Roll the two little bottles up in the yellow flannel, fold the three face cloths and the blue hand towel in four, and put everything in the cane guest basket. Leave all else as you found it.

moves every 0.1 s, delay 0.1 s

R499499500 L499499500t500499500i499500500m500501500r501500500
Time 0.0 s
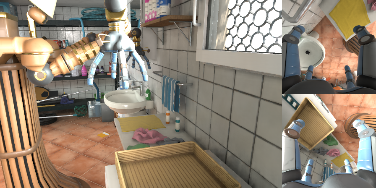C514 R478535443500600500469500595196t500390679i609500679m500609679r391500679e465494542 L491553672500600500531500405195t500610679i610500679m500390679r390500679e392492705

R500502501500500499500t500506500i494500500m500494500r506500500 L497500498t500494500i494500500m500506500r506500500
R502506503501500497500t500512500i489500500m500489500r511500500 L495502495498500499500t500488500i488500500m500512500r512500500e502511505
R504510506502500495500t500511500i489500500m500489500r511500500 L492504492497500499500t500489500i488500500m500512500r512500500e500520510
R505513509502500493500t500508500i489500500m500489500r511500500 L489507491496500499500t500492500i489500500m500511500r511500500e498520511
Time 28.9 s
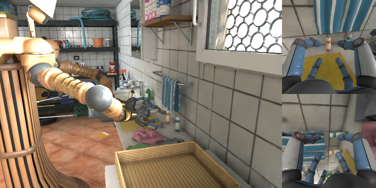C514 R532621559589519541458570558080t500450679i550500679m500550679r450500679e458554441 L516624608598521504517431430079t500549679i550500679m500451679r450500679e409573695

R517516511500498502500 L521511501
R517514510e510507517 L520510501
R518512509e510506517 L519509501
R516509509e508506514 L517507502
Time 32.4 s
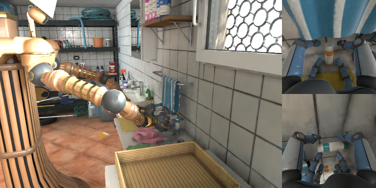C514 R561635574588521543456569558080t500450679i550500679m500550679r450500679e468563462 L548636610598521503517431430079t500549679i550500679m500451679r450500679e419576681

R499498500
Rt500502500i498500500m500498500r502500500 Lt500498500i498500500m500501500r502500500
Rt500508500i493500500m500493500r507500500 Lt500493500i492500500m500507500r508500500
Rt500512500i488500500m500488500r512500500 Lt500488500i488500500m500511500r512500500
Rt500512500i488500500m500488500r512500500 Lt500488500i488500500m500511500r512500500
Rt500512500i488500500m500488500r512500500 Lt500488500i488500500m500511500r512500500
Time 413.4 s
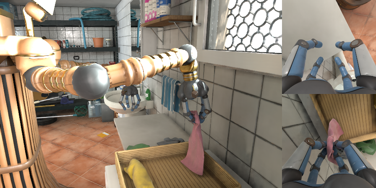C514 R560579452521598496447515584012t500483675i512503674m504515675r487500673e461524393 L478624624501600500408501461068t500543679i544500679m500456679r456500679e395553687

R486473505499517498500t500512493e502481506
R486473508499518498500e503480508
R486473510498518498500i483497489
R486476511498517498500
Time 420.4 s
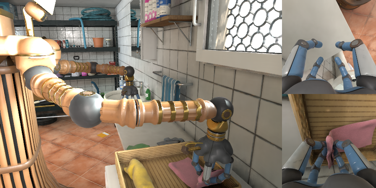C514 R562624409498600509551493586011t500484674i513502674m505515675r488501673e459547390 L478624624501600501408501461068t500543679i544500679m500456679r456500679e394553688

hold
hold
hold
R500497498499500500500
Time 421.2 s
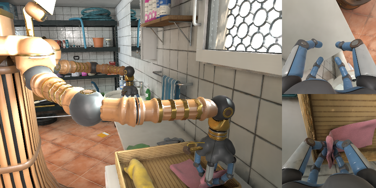C514 R563621405499600505551496586011t500484674i513502674m505515675r488501673e459545390 L478624624501600501408501461068t500543679i544500679m500456679r456500679e394553688

R502488490495500499500e504491504
R502486489494500498500e505492503
R502485489494500498500e505491503
R502484489494500498500e505489503
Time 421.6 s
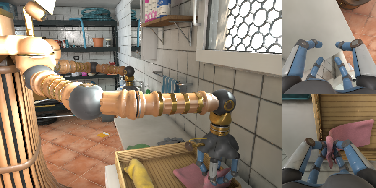C514 R565616399501600497551502586011t500484675i513502674m505515675r488501673e459540390 L478624624501600500408501461068t500543679i544500679m500456679r456500679e394553687

R502483490494500498500
R502485492494500498500
R501489496493500498500
R498495503489500498500
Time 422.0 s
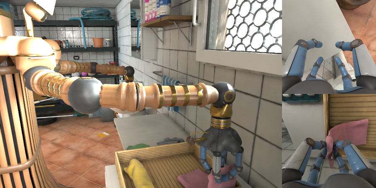C514 R566611395504599488551509586011t500484675i513502674m505515675r488501673e459535390 L478624624501600501408501461068t500543679i544500679m500456679r456500679e394553688

R496498510486501497500r518499489
R495499516485500496500t500512493
R494498519485500496500
R494499519486500496500e509490509
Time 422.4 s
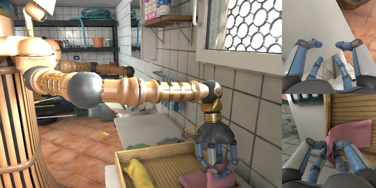C514 R565610400509594466552524582012t500484675i513502674m505514674r487501674e459531391 L478624624501600500408501461068t500543679i544500679m500456679r456500679e394553688

R495500517487500497500e512491512
R494503516488500498500
R494506516489500498500
R495507516490500497500
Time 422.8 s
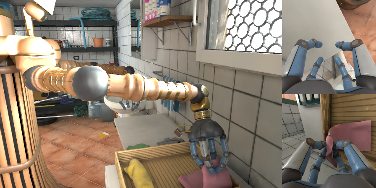C514 R563612407513585450553537576012t500483675i513502674m505514674r487500674e463529394 L478624624501600501408501461068t500543679i544500679m500456679r456500679e395553687

R495508515490501497500
R495509514490501498500
R496508512492500499500
R496506508494500499500
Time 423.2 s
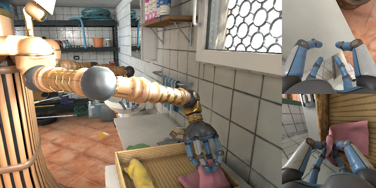C514 R562616412516577438555545570011t500483675i512502673m504514674r487500674e468530399 L478624624501600501408501461068t500543679i544500679m500456679r456500679e395553687

R497503505496500499500
R498501503
hold
hold
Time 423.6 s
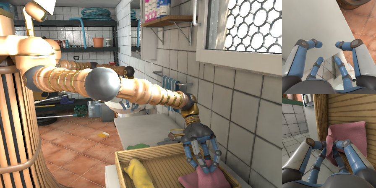C514 R561617413516575435555547569011t500483675i512502673m504514674r487500674e469531401 L478624624501600501408501461068t500543679i544500679m500456679r456500679e395553687

hold
R497500503
R496501505499499499500
R496502506498497499500e503498504
R495503507498497499500
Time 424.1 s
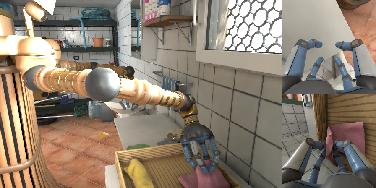C514 R560618415518574435554548569012t500483675i512502673m504514674r487500674e469530401 L478624624501600500408501461068t500543679i544500679m500456679r456500679e394553687

R494504509498497499500
R494505510498496499500
R494505510498496499500
R494506509497496499500
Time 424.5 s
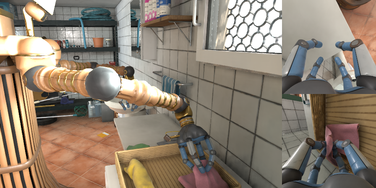C514 R559620419523571434551549571012t500483675i512502673m504514674r487500674e469531401 L478624624501600500408501461068t500543679i544500679m500456679r456500679e395553687

R494507509497496500500
R494507509498497500500
R494507509499497499500
R495507508499497499500
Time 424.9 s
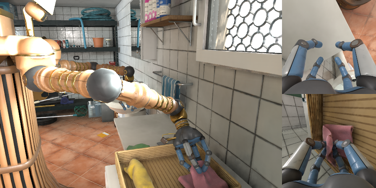C514 R557623422526569433548551571012t500483675i512502673m504514674r487500674e470532402 L478624624501600500408501461068t500543679i544500679m500456679r456500679e395553687

R495507506498497499500
R496506506
R497504504499498500500
R498502503
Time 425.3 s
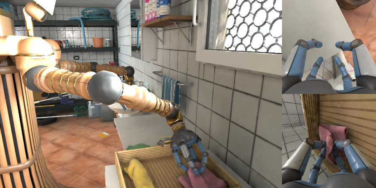C514 R556627425530568432546552572012t500483675i512502673m504514674r487500674e471534402 L478624624501600500408501461068t500543679i544500679m500456679r456500679e395553687

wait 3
Rt500512493i484498490m496484489r517500489
Rt500502498i496498497m496495496r505500496
Rt500490502i513498503m496511502r488500502
Rt500484503i521498505m496519504r480500504
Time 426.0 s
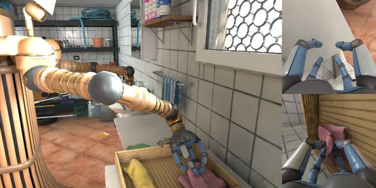C514 R555627425530567433545552572014t500481676i513502673m504515674r486500674e471535402 L478624624501600500408501461068t500543679i544500679m500456679r456500679e395553687

Rt500485503i522498506m497520505r479500505
Ri514499504m499513504r487500504
Rt500498500i504500501m500504501r496500501
Rt500501500
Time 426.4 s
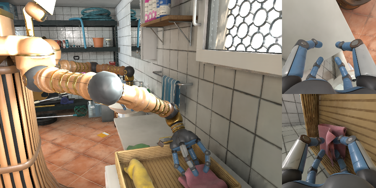C514 R555627425530567433545552572050t500465679i535500679m500534679r465500679e471535402 L478624624501600500408501461068t500543679i544500679m500456679r456500679e395553687

Rt500501500
hold
hold
R498499502
R498499503
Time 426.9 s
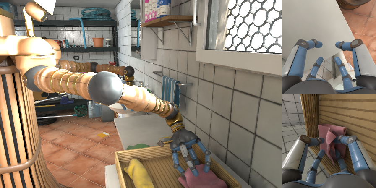C514 R555627425530567433545552572048t500466679i534500679m500534679r466500679e471535403 L478624624501600500408501461068t500543679i544500679m500456679r456500679e395553687

hold
hold
hold
R497498504
R495498508
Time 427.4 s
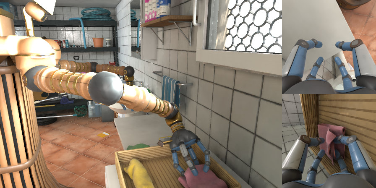C514 R555627426530567433545552572048t500466679i534500679m500534679r466500679e471535403 L478624624501600500408501461068t500543679i544500679m500456679r456500679e395553687

R493498512e506498508
R492497515e506497508
R492494516
R492493517501500500500
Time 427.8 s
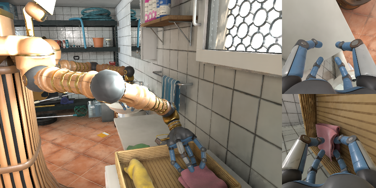C514 R552627432530567433545552573048t500466679i534500679m500534679r466500679e472534404 L478624624501600500408501461068t500543679i544500679m500456679r456500679e395553687

R493489516503500501500
R493486514504500502500
R493482511504500502500
R494479510505500502500
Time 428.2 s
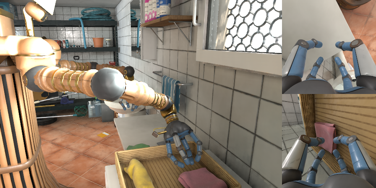C514 R549621439529571436544549575048t500466679i534500679m500534679r466500679e472531405 L478624624501600500408501461068t500543679i544500679m500456679r456500679e395553687

R495479509506500503500
R496480507506500503500
R497479505506500503500e497488498
R497479505507500503500
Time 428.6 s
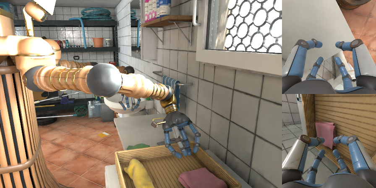C514 R548613442527577442542545579048t500466679i534500679m500534679r466500679e470528402 L478624624501600500408501461068t500543679i544500679m500456679r456500679e395553687

R496478505507501503500
R497478503507501503500
R498480502506500503500
R498483501505500502500
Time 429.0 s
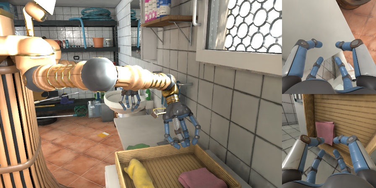C514 R547604444523584451540538583048t500466679i534500679m500534679r466500679e467523399 L478624624501600500408501461068t500543679i544500679m500456679r456500679e395553687

R499487501504500502500
R499492501
R499496500
R499498500500500500500
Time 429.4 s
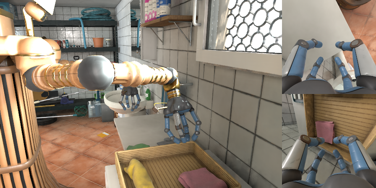C514 R547600445521587455539535585048t500466679i534500679m500534679r466500679e465522398 L478624624501600500408501461068t500543679i544500679m500456679r456500679e395553687

hold
hold
R497499501501500500500t500502500i497500500m500498500r503500500 L499499494500503500500t500497500i496500500m500504500r503500500
R496499502502500501500t500503499i495500498m500496498r504500498 L500499487500506500500t500491500i491500500m500510500r509500500
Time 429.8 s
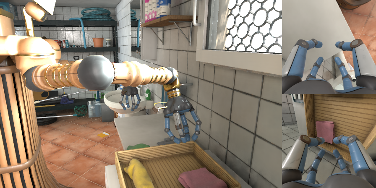C514 R546600445520587455539535585048t500467679i534500679m500534679r466500679e465522397 L478624623501600500407501463066t500543679i543500679m500457679r456500679e395553687

R495499503503501501500t500509496i486500494m500487494r513500494 L501499480500509500500r509500500
R495498504503502501500t500501499i498500499m500498499r502500499 L502499474500512500500t500494498i492500497m500508497r508500497
R494498504504502501500t500505498i492500497m500492497r508500497 L503499469500514500500t500498500i497500500m500503500r502500500e523499487
R493498505504501502500t500509496i487500494m500487494r514500494 L503500466500515500500t500499500i499500500m500502500r501500500e526496485
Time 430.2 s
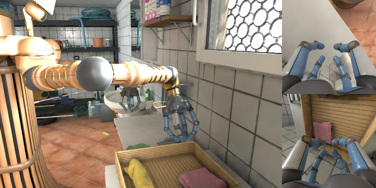C514 R545600446518589459541531586035t500472676i526500676m500526676r474500676e464523396 L479624612500600500402500479047t500534678i534500678m500467678r466500678e403553683

R492498505504501502500t500512495i483500492m500483492r517500492 L502499465500515500500t500493497i490500496m500510496r510500496
R492498505504502502500t500493504i510500505m500510505r490500505 L502499465500516500500t500498500i498500500m500502500r501500500
R492498506505502502500e499500499 L502499465500516500500t500499500i498500500m500502500r501500500
R492498506505501501500e499501499 L502500465499515500500t500495498i492500497m500509497r508500497
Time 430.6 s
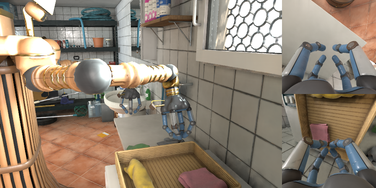C514 R542600448515592464541527587026t500475676i520500674m500521674r479500674e463524395 L481624598500600501400500500040t500530678i529500677m500471677r470500677e411552678

R491498506504501501500 L502499466499515500500t500501501i502500501m500499501r498500501
R491498506504502502500 L501499466500516500500t500496499i494500498m500506498r506500498e523500480
R491498506505502502500 L501500465500516500500t500503502i506500503m500493503r496500503e524498478
R491499506505502502500i501500500 L501500465499515499500i504500502r497500502e523498477
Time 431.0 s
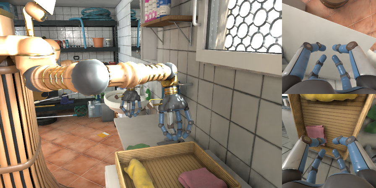C514 R538599451512595471543522588043t500469679i530500679m500531678r469500679e461524393 L482624581500600501404500527034t500528677i526500677m500475677r473500676e424552667

R490499506505501502500 L501499465499515499500
R490498507505501502500 L501499465500516500500
R490498506505501502500 L500500465500516500500
R491499506505501502500 L500501464499515500500
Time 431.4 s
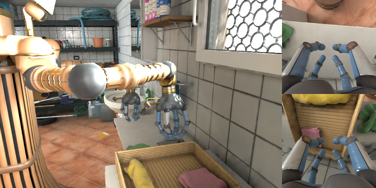C514 R535599454509597477544517588043t500469679i531500679m500531678r469500679e460526392 L483624567500600501412499547042t500531679i531500679m500469679r469500678e432551659

R490499506505501502500 L499502463499515500500e520499473
R489499506506501502500 L498503463500515499500
R489498505506500502500 L498504463500515499500
R489498505505500502500 L498505463500516500500
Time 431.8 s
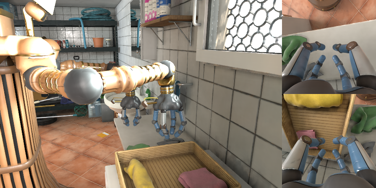C514 R531599456505599485545511589043t500469679i531500679m500531678r469500679e458529389 L483625550500600501425500566042t500531679i531500679m500469679r469500678e441551647

R489499506505501502500 L498506463499516500500
R489499507506501502500 L498508464499515500500e515503468
R488499508506500502500 L499509465500515499500e514501468
R487499508505500502500 L500509466500515499500e512503469
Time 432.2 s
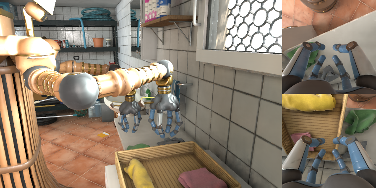C514 R525599460502600494545504589043t500469679i531500679m500531678r469500679e454533386 L483629532500600501446499584042t500531679i531500679m500469679r469500678e449553629

R487499509505501502500 L501510467499514500500e510507470
R487500510505501501500 L502511470499512500500e509507470
R488501511 L502514475499507499500e506508476
R488501511 L502515480
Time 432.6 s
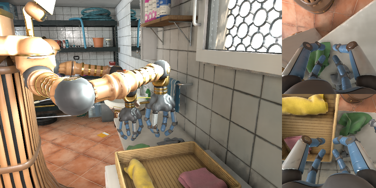C514 R521600463501600500546499589043t500469679i531500679m500531678r469500679e452535384 L484634519500600501460499592042t500531679i531500679m500469679r469500678e453554619

R491501509 L501513487
R493501506 L500509492
R496500503 L500504497
hold
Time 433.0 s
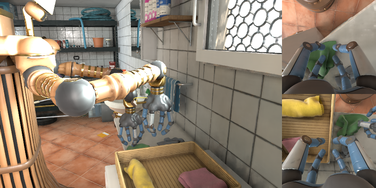C514 R518601466501600500546499589043t500469679i531500679m500531678r469500679e453536384 L485639513500600500461500592042t500531679i531500679m500469679r469500678e454558613

hold
L499499500500500500500
hold
hold
L499501501
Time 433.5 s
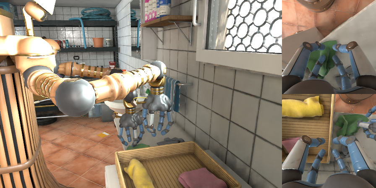C514 R518601466500600500546499589043t500469679i531500679m500531678r469500679e453536384 L485640513500600500461500592042t500531679i531500679m500469679r469500678e454558612

L499502502
L499504502
L499505502
L499507502
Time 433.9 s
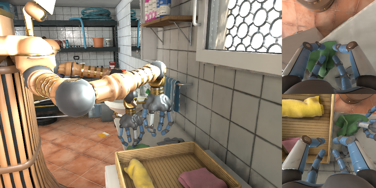C514 R518601466500600500546499589043t500469679i531500679m500531678r469500679e453536384 L485641514500600500461500592042t500531679i531500679m500469679r469500678e454559613

L499508502
L499508501
L499507501
L499506501
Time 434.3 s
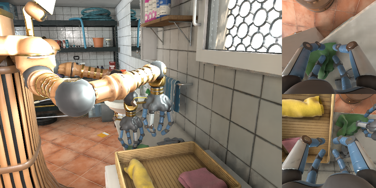C514 R518601466500600500546499589043t500469679i531500679m500531678r469500679e453536384 L485645514500600500461500592042t500531679i531500679m500469679r469500678e453562613

L499505501
L499504501
L498503501e501499497
hold
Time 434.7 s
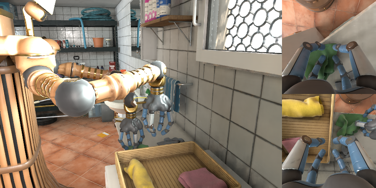C514 R518601466500600500546499589043t500469679i531500679m500531678r469500679e453536384 L485647514500600500461500592042t500531679i531500679m500469679r469500678e453562613

hold
Lt500498500i498500500m500502500r502500500
Lt500496500i496500500m500505500r504500500
L499502501t500496500
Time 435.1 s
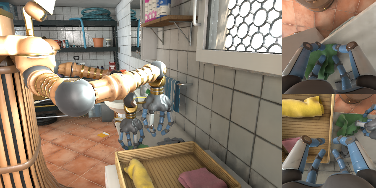C514 R518601466500600500546499589043t500469679i531500679m500531678r469500679e453536384 L485647514500600500461500592040t500530679i530500678m500470679r470500678e453562613

Lt500496500i496500500m500504500r504500500
L499502500t500496500i496500500m500504500r504500500
Lt500496501m500504501r504500501
L499502501t500496501i497500501m500504501r504500501
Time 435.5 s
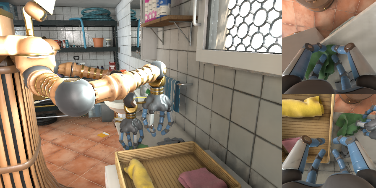C514 R518601466500600500546499589043t500469679i531500679m500531678r469500679e453536385 L485647514500600500461500592029t500524679i524500678m500476678r475500678e453562612

Lt500495500i497500501m500504500r504500500
Lt500494500i496500501m500505500r505500500
Lt500494499i495500500m500505500r505500500
Lt500494499i495501500m500505500r505500500
